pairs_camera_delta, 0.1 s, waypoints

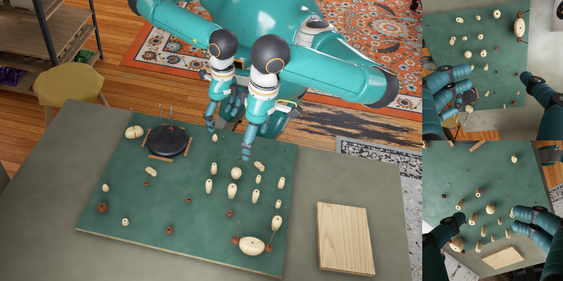R 31 -60 1110, 1 72 69, 65 -53 54, 65, tips 0 -48 145, 12 34 135, -12 34 135. L 95 -1 898, -5 66 75, -39 68 -62, 67, tips 0 48 146, 12 -36 138, -12 -36 138. Base. Camera 990, 5 -66 -75

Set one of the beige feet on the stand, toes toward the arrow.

R: position x=+51 y=+37 z=+36 rotation rx=-2.1 ry=+5.3 rz=+2.6 grip=-24 thumb thumb_x=+0 thumb_y=+13 thumb_z=-12 index index_x=+0 index_y=-12 index_z=-4 middle middle_x=+0 middle_y=-12 middle_z=-4 | L: position x=-1 y=+1 z=+0 rotation rx=-0.2 ry=-0.1 rz=+0.1 grip=-24 thumb thumb_x=+0 thumb_y=-12 thumb_z=-12 index index_x=+0 index_y=+14 index_z=-8 middle middle_x=+0 middle_y=+14 middle_z=-8 | base forward=+0 left=-1 turn_left=+0.0
